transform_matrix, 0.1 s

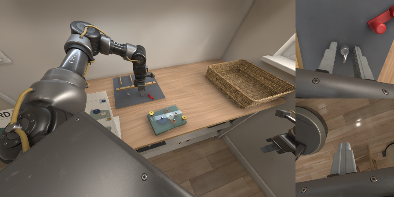R 464 -293 960, 0 0 -100, 69 -73 0, 0. L 519 365 863, 0 0 -100, -75 -66 0, 29. Base. Head 33 49. Camera 116 43 1389, 55 36 -75, 55 -83 0
right matrix: 0.727 0.686 0.005 0.464 0.686 -0.727 -0.001 -0.293 0.003 0.004 -1.000 0.960; gripper: 0.000
left matrix: 0.664 -0.748 -0.005 0.519 -0.748 -0.664 0.000 0.365 -0.003 0.004 -1.000 0.863; gripper: 0.029
base: 0.000 0.000 0.000
head: 0.583 0.853

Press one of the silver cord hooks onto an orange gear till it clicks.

right matrix: 0.727 0.686 0.005 0.463 0.686 -0.727 -0.001 -0.293 0.003 0.004 -1.000 0.960
left matrix: 0.664 -0.748 -0.002 0.519 -0.748 -0.664 -0.001 0.365 -0.001 0.002 -1.000 0.863
